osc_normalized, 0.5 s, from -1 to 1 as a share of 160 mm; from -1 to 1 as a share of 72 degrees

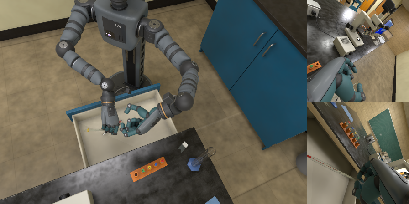R 534 180 197, 41 -10 -91, 65 73 21, 1, tips 18 36 106, 18 57 108, 7 45 62, -10 42 56, -22 42 51. L 547 266 464, 4 -96 -27, -93 -13 33, 19, tips 16 -23 106, 17 -70 108, 6 -43 74, -10 -40 66, -21 -39 60. Camera 784 429 1127, -45 -12 -88, -39 92 8

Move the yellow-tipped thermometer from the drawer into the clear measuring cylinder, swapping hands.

[0.139, -0.095, 0.726, -0.173, -0.327, 0.248, 1.00, 0.000, 0.000, 0.000, 0.000, 0.000, 0.000, 0.000, 0.000, 0.000, 0.000, 0.000, 0.000, 0.000, 0.000, 0.000, 0.184, -0.223, 0.121, -0.067, 0.001, -0.048, 0.62, 0.006, 0.001, 0.001, -0.002, -0.014, 0.003, -0.004, 0.000, 0.003, 0.005, 0.001, 0.001, 0.004, 0.000, -0.004]
